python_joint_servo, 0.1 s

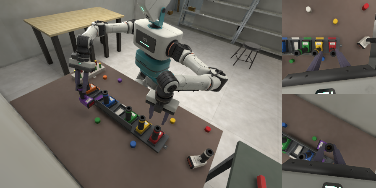R joints 96 4 -84 58 -97 74 20, 640 45 183, 35 24 -91, 57 -82 0, 32. L joints 104 71 -89 87 -82 109 -140, 427 452 193, -10 -4 -99, -37 93 -1, 56. Torso joints 299. Base. Camera 779 674 747, -50 -51 -70, -77 63 9
right.servo_j([1.668, 0.077, -1.474, 1.011, -1.690, 1.299, 0.344])
right.gripper.move(0.032)
left.servo_j([1.819, 1.234, -1.555, 1.514, -1.427, 1.903, -2.447])
left.gripper.move(0.056)
torso.move(0.299)
base.move(0.000, 0.000, 0.000)

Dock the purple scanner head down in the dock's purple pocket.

right.servo_j([1.681, 0.107, -1.429, 1.017, -1.623, 1.328, 0.148])
right.gripper.move(0.022)
left.servo_j([1.824, 1.301, -1.545, 1.504, -1.449, 1.909, -2.369])
